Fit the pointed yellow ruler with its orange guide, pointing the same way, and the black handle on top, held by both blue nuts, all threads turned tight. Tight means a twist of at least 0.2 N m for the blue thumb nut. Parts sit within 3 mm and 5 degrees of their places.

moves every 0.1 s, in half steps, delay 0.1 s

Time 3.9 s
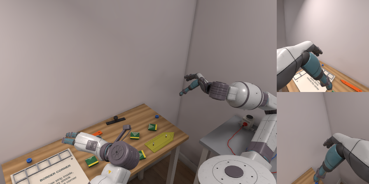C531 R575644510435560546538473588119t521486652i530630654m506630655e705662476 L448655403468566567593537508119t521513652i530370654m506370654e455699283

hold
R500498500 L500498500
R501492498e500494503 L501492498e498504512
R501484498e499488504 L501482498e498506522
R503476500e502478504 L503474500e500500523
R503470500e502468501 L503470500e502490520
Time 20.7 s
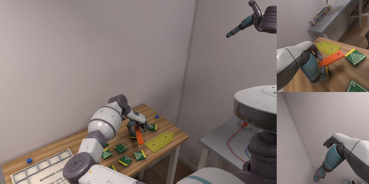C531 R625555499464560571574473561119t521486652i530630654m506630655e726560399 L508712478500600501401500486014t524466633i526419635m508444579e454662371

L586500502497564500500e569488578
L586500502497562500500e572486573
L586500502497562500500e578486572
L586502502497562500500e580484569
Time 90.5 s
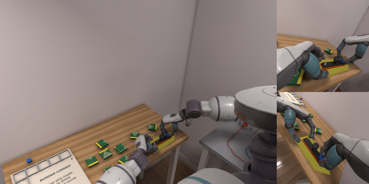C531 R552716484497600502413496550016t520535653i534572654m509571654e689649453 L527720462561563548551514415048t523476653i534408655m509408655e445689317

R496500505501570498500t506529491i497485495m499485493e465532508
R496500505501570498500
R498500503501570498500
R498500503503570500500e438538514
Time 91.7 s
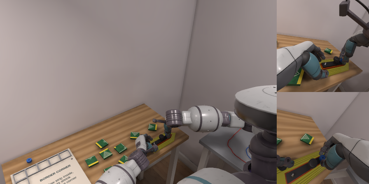C531 R552716484500600504525497597014t513536652i533570654m509572655e660669457 L527720462561563548551514415048t523476653i534408655m509408655e445689317

R499500502500500500500t514524494i498490496m498486493 Lt484506499i500498500m500498500
R498500503500492500500t505509499i499496499m499494498 Lt485508499i500497500m500497500
R498500503498482499500t499500500i500501500m499500500 Lt484509499
R499500502498478499500t500500499m501501500
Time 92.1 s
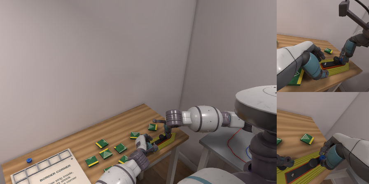C531 R552716484500600504523496597015t513536653i533570654m509572655e661668457 L527720462561563548551514415049t523476653i534406655m509406655e445689317

R499500502500478500500t500500499i500501500 Lt484509499
R499500502500480500500t501500500i500501500m500501500 Lt484510499
R499500502499482502500t501498500i500502500m500503500
R499496502499488502500t503495500i500509499m500508499e516486502 L500518500
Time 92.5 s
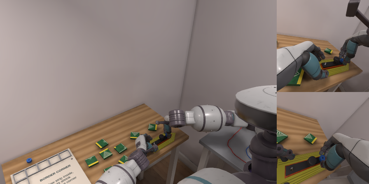C531 R552716484501600504507496600019t513534652i534572654m509574656e665666457 L527720462561563548551514415051t523477653i534405655m509405655e445689317

R500492503500494500500t506492500i500512500m500514498 L500516500t484511499
R500474503500496500500t506492501i500514500m500513499 L500506500
R503456502499496504500t505492501i500512501m500511500 L500494500t485511498
R510454503501488521500t503492500i500510500m500508500 L500472497
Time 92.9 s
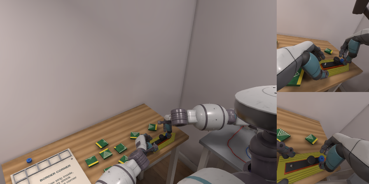C531 R552713484500600504501496600038t518526653i534584654m509587654e667664458 L527720462561564548552514416052t522478653i534405655m509405655e445689317

R519470502502476540500t501496500m500505500 L495448496e479468507
R527484504500470551500t501499500 L477424494498506506500t499502500
R532492505499468556500t500501500e646460435 L457414494493512512500t510494502
R532502508496468556500 L423436490489514514500t512492502
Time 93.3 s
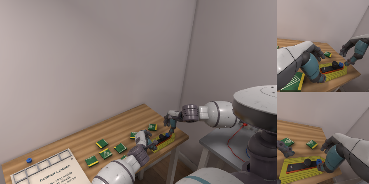C531 R554706485477597504488494599053t521520653i534594654m509594654e686659452 L526710462560565547550516415062t509487652i534405655m509405655e440682319

R534508509493468553500t500501500 L403466487489514514500t509493501
R537510511489468553500 L390488481489514514500e451388469
R538510513486468553500e574476442 L391496480489514514500e458392469
R536510513488474547500e549490457 L390498481490514515500e467398471
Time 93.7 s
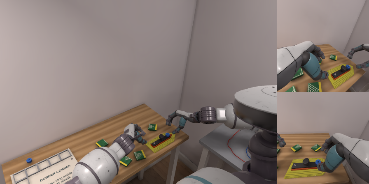C531 R559705486445583491469489594052t521521653i534594654m509594654e709650439 L508702459556574537540514410054t520480653i534405655m509405655e428660316

R528514512489480537500e525484482 L390502481489514517500
R515506510494488523500e510480497 L386496483489514517500
R507502508 L386498483489514517500
L388500480492514517500
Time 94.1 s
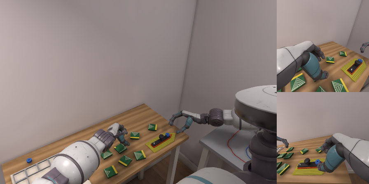C531 R564706488428565477458485589052t521521653i534594654m509594654e716647434 L485701455550582527530512405054t521479653i534405655m509405655e423640310

L391500480492514517500
L391498480492514517500
L392500481492516519500
L391502480492516519500
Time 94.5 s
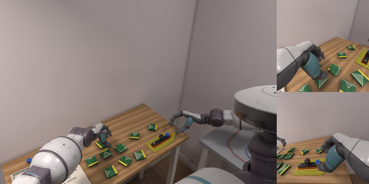C531 R564706488427564477458485589052t521521653i534594654m509594654e716646434 L461701450542589518519510402054t521479653i534405655m509405655e421631305

L391500480493514518500
L389500478493514518500e499494494
L391500480495514519500e500496497
L391500480497514520500e499496502
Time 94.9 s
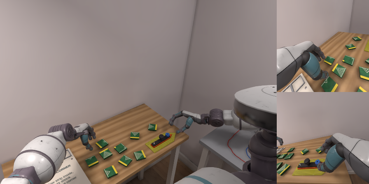C531 R564706488427564477458485589052t521521653i534594654m509594654e716646434 L438702446532594510507507401054t521479653i534405655m509405655e421631303

L392502481497514520500e500500503
L391500480498514519500e500500510
R500500500 L391500480498514519500e500500513
L392504478497514520500e500502516
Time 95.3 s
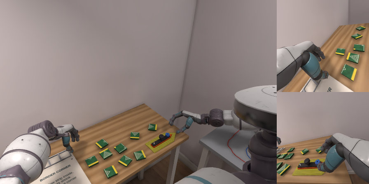C531 R564706488427564477458485589052t521521653i534594654m509594654e716646434 L415701442520598505496506400054t521479653i534405655m509405655e421630304

L392500478497514520500e501502518
L391498480498512519500e501502521
L391502480499512520500e501504524
L392502478499514520500e503506528
